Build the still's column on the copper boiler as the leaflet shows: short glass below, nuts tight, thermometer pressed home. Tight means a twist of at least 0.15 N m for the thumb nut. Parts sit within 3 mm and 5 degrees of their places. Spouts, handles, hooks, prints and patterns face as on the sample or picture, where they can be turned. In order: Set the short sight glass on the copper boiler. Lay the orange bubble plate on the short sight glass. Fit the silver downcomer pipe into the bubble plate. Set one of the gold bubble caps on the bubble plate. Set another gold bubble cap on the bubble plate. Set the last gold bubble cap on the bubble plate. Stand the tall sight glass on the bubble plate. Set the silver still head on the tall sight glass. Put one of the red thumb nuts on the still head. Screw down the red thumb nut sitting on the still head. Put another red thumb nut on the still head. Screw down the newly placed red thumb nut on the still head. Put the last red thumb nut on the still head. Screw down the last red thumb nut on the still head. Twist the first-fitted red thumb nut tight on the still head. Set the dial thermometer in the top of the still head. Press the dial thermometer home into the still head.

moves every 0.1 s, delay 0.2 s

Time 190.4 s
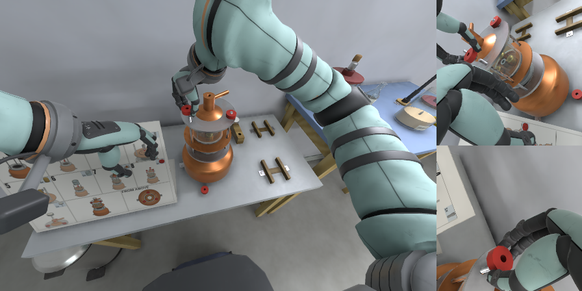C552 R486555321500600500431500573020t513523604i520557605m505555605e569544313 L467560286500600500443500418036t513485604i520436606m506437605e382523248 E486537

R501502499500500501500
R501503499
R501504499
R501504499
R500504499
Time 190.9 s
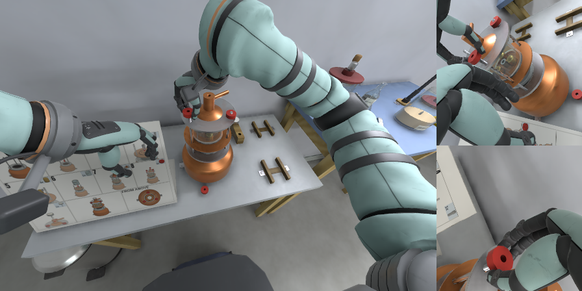C552 R487558321497600501431498573020t513523604i520557605m505555605e570547312 L467560286500600500443500418036t513485604i520436606m506437605e382523248 E486537

R500504499
R501504498
R501504499
R500502499
hold
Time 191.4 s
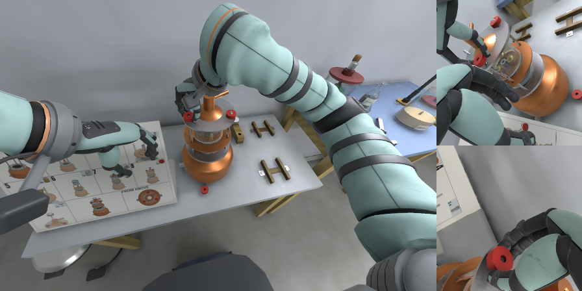C552 R487561321497600501431498573020t513523604i520557605m505555605e571549312 L467560286500600500443500418036t513485604i520436606m506437605e382523248 E486537

hold
Rt501507499i499496499m500497499
Rt501500500i500499500m500499500
Rt500499500i500501500m500501500
Rt500499500i500502500m500502500
Rt500498500i500503500m500502500
Rt500498500i500503500m500503500
Rt500495500i500504500m500507500
Rt500496500i500502500
Rm500503500
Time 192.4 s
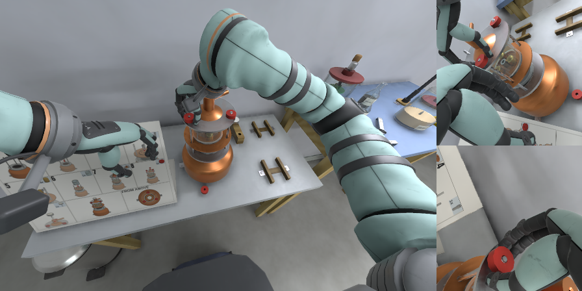C552 R487562321497600501431498573027t512520604i520560605m505558606e571550312 L467560286500600500443500418036t513485604i520436606m506437605e382523248 E486537

hold
R496499499500500499500
R487499500500500498500
R483499501500500498500e479501503
R483499501t501502500
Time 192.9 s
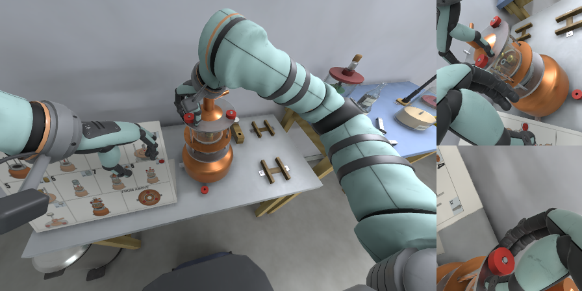C552 R486562321498600501431498573034t512516604i520562605m505563606e570549312 L467560286500600500443500418036t513485604i520436606m506437605e382523248 E486537

R486499505
R490499510500500500500t500506500
R495499514t499506500
R503499516t497505499
R510499514
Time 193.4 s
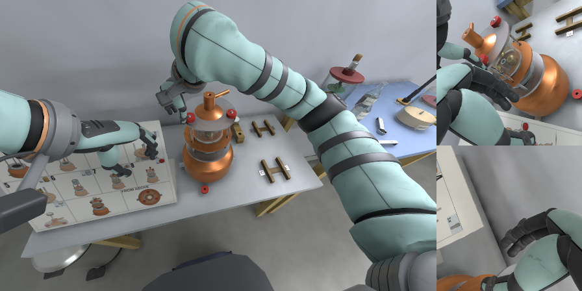C552 R478562323500600500431500573036t515514605i520562605m505563606e561549313 L467559286500600500443500418036t513485604i520436606m506437605e382523248 E486537

R516498509
R518498502t497498500
R517498494t498497500
R513499489t500496501
R507499486e505502499
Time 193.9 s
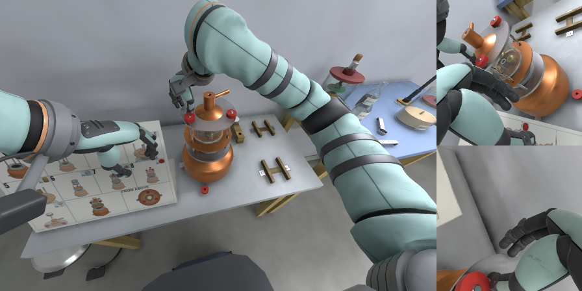C552 R483562329500600500431500573030t512520604i520562605m505563606e565550313 L467559285500600500443500418036t513485604i520436606m506437605e382523247 E486537

R501498485t502496501e499501500
R495498486
R492499489t505499500
R490499491
R488499494t505504500
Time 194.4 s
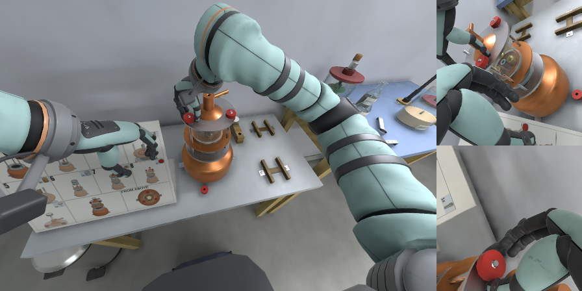C552 R485562323500600500431500572036t509514605i520562605m505563606e568550312 L467559285500600500443500418036t513485604i520436606m506437605e382523248 E486537

R486498499t503505500
R486498505t502506500
R489499510t500506499
R495499513t499506499
R502498515
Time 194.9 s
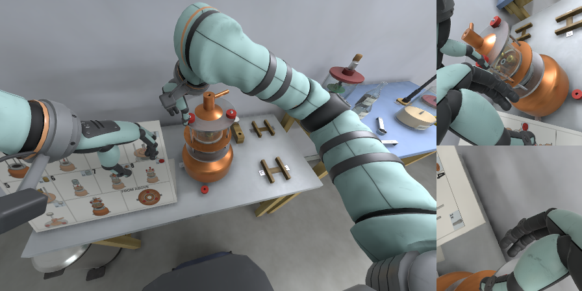C552 R479562322500600500431500573036t515514605i520562605m505563606e562549313 L467559286500600500443500418036t513485604i520436606m506437605e382523248 E486537

R510498514t498502500
R516498509t497500500
R518499502t497497500e513507498
R517499494
R513499489t499495501
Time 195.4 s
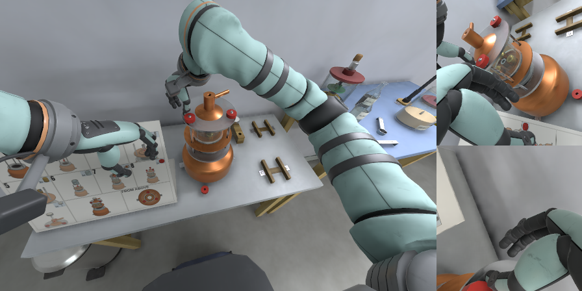C552 R481562330500600500431500573029t514521604i520562605m505563606e564550313 L467559285500600500443500418036t513485604i520436606m506437605e382523248 E486537

R507498486t500495501
R500498485t501495501
R495498486t502496500
R492499489t503499500
R490499491t504501500
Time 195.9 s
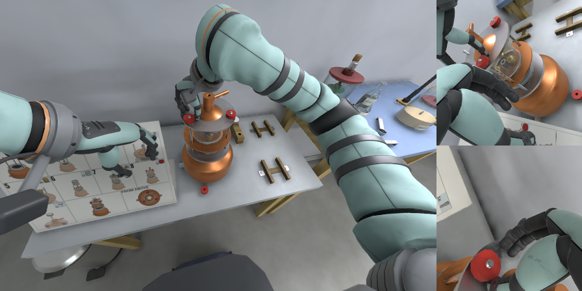C552 R486562325500600500431500573035t510515605i520562605m505563606e569550312 L467560286500600500443500418036t513485604i520436606m506437605e382523248 E486537

R488498494t504504500
R487498499t504506500
R487499505t502507500
R489499510t501507499
R495498514t499506499e492508500
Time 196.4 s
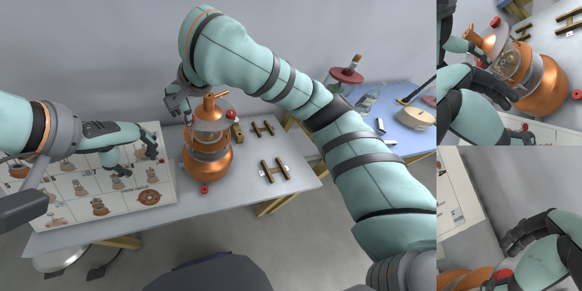C552 R480562321500600500431500573038t514512605i520562605m505563606e564548313 L467560286500600500443500418036t513485604i520436606m506437605e382523248 E486537

R503498515t498503500e498509500
R510499513t498500500
R515499509t498498500
R518498502t497496500
R518498495
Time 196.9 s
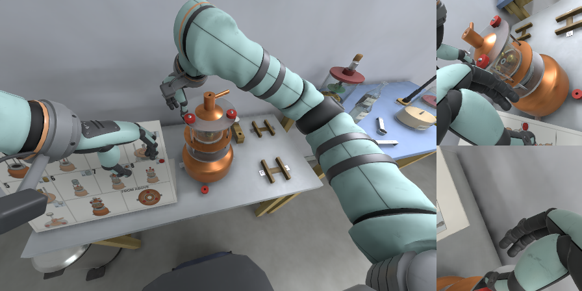C552 R479562329500600500431500573030t515520604i520562605m505563606e562550313 L467559285500600500443500418036t513485604i520436606m506437605e382523248 E486537

R513499489t499495501
R506499485t500495501
R500498485
R496498487
R493499489t504499500
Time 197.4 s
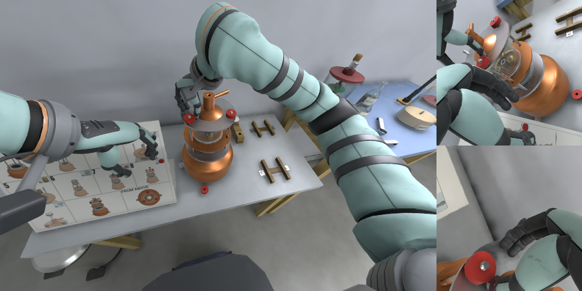C552 R486562326500600500431500573034t510516605i520562605m505563606e569550312 L467559285500600500443500418036t513485604i520436606m506437605e382523247 E486537

R490498490t506500500
R487498492t508502500
R484498497t509504500e484503501
R484498502t511508500e483505501
R485499508t513513500 L498499499
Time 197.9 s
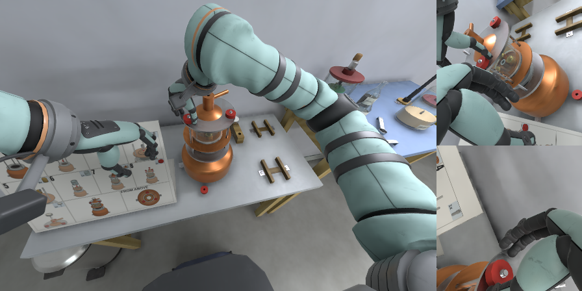C552 R482562321500600500431500572041t506509604i520562605m505563606e565548313 L467559285500600500443500418036t513485604i520436606m506437605e382523247 E486537

R489499514t514519500
R496498518t512525499
R504499517t504529498
R513500514t497526497
R518499505t493510499
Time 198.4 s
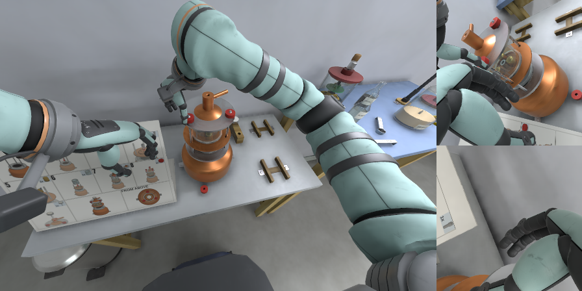C552 R478562327500600500431500572046t523504604i520562605m505563606e561550314 L467559286500600500443500418036t513485604i520436606m506437605e382523249 E486537

R518497495t493495501
R514497488t493490502
R507498485t495489502
R500499484t498488502
R495500485t501486502
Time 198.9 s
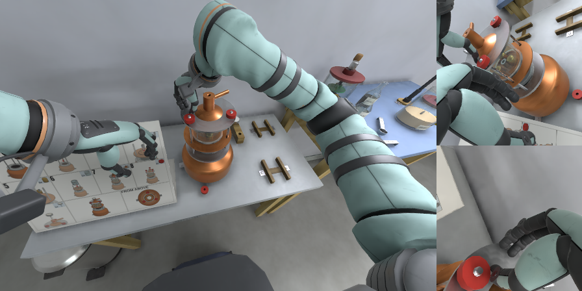C552 R485561328500600500431500573024t514526603i520562605m505563606e568550312 L467559285500600500443500418036t513485604i520436606m506437605e382523247 E486537

R496499487t506481503e493503500
R498499489t510479503
R498499490t512476504
Rt514474504
Rt516471503
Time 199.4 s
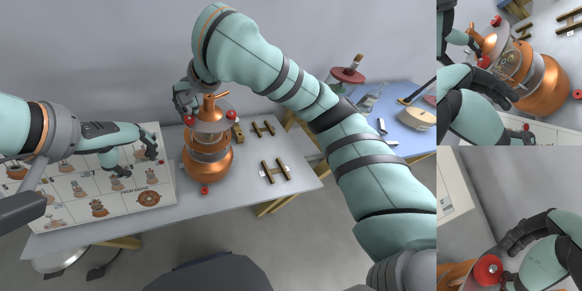C552 R485562323500600500431500572021t502529601i520562605m505563606e568549311 L467560285500600500443500418036t513485604i520436606m506437605e382523246 E486537

R497499489t519470503
R493499486t521468502
R488499486t524467501
R484499487t528466501
R483499491t532467500
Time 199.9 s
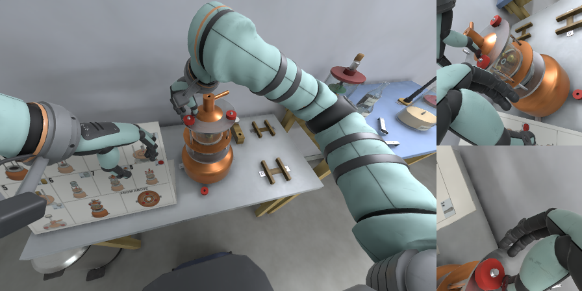C552 R483562322500600500431500572025t498525601i520562605m505563606e566549311 L467560285500600500443500418036t513485604i520436606m506437605e382522245 E486537

R484499497t535471500
R489500503t536475499
R496500506t537483499
R503500506t534492499
R509500504t530498499
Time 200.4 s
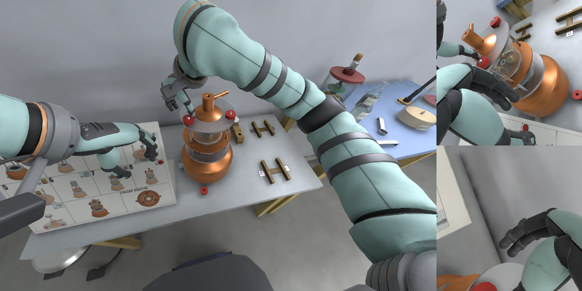C552 R478562327501600500429500571048t498502603i520562605m505563606e561549312 L467560285500600500443500418036t513485604i520436606m506437605e381522246 E486537

R512499499t524505499
R513500492t519507499
R510500487t515507498e509504499
R504499483t512504499
R499499482t510501499
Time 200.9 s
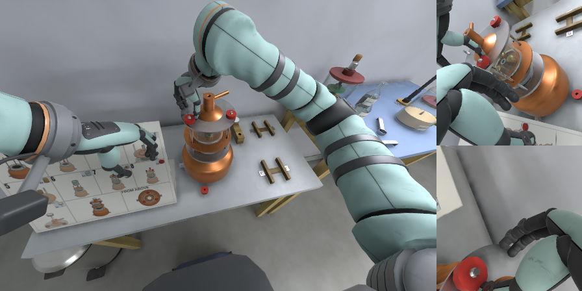C552 R485562329500600500430500572041t518509604i520562605m505563606e567551312 L467560285500600500443500418036t513485604i520436606m506437605e382523247 E486537

R494499482t511497500
R492498485t512495501
R492498488t515493502
hold
Rt519492501
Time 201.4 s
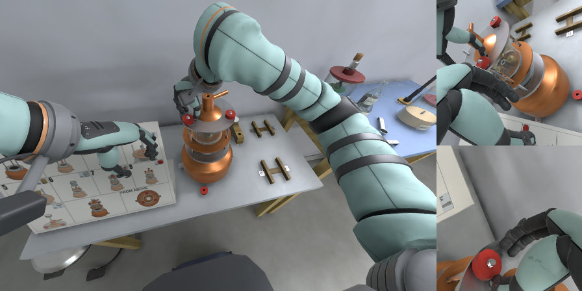C552 R485562323500600501431500572030t509520602i520562605m505563606e568549311 L467559285500600500443500418036t513485604i520436606m506437605e381523246 E486537

Rt520491501
R497500490t521492501i500499500m500499500
R500500486
R501500485500498500500t522491501
R500499492500493500500t510497500
R500499500500488500500t491507500i500495500m500494500
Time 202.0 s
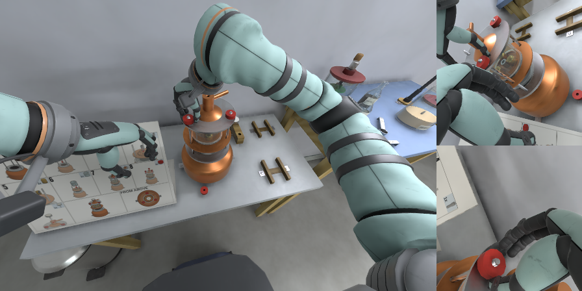C552 R486562321500600500431500572035t516515605i520562605m505562606e569549311 L467559285500600500443500418036t513485604i520436606m506437605e381523246 E486537

R501499502500487500500t486512500
R501500501500490500500t488513500i500495500m500494500
R501498499500495500500t494505500i500495500m500494500
Rt497500500i500497500
Rt499512496i499494498m500494497
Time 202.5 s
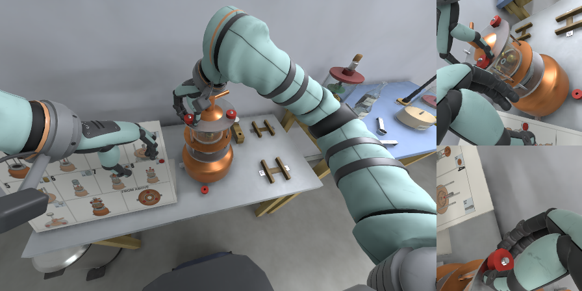C552 R486562321500600500418500558024t516520605i520557605m505556606e570553312 L467560286500600500443500418036t513485604i520436606m506437605e382523247 E486537

Rt501524491i498489496m500488494
R501499499500504500500t502529488i498487495m500487493e497502500
R501498499500512500500e497496501
R500498499500517500500t502528489i498486496m499486494
R500498499500519500500t503529488i497485495m499484493
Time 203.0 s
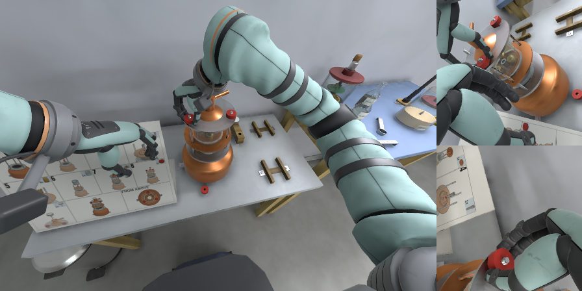C552 R486562321500600500419500559020t515522604i520555605m505555605e570553312 L467560286500600500443500418036t513485604i520436606m506437605e382523248 E486537

R501498500500519500500t505531486i497485495m499483492
R501498500500519500500t507532486
R502498500501515500500t509532486
hold
R502498500500502500500t513531487i497487495
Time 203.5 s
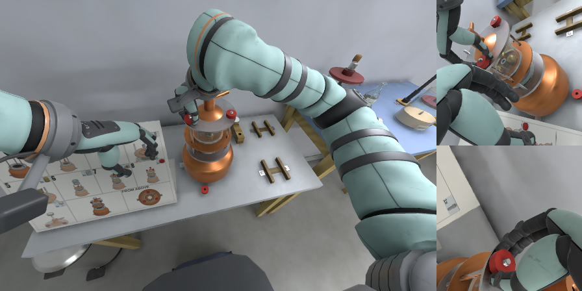C552 R486562321500600500443500583019t508523604i520554605m506556606e569544313 L467560286500600500443500418036t513485604i520436606m506437605e382523248 E486537

hold
Rt514529488m498484493
R502498500500502500500i498488496
R502498500500506500500t514529488
R502498500500509500500t508515496i499494498m499492497
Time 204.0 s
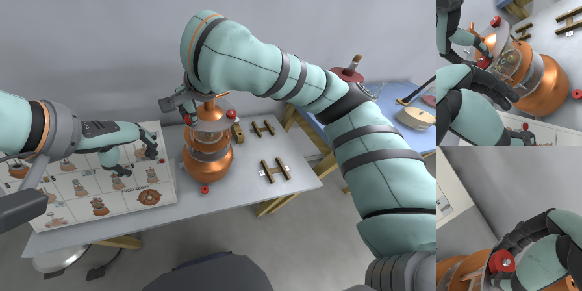C552 R486562321500600500449500586020t509522604i520554605m507555606e568542313 L467560286500600500443500418036t513485604i520436606m506437605e382523248 E486537

R502498500500509500500t499500500i499500500m500499500
R502498500500508500500t498499500i499501500m500501500
R502498500500507500500t500499500i499502500
R503498500500507500500t502499500i500503500m500501500e496498500
R502498499500506500500t502498500i500503500m500502500
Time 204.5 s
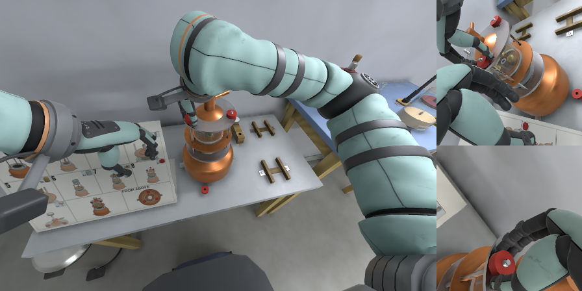C552 R486562321500600500461500592024t507520605i520555605m507558606e567537313 L467560286500600500443500418036t513485604i520436606m506437605e382523248 E486537

Rt503495500i500507500m500505500
R500499498500501500500t503497500m499504499
Rt503499500i500503500
hold
R501498499t502501500i500499500
